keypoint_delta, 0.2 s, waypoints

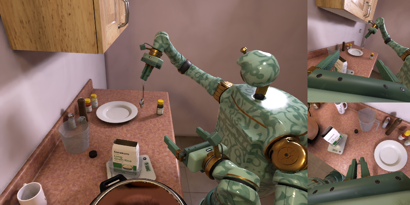R -32 377 934, -39 86 -31, -67 -4 74, 12. L 113 371 461, -45 7 89, 90 2 45, 110. Camera 737, 2 49 87, 100 -5 0

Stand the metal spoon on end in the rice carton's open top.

R477482413529502489525503470 L500500499
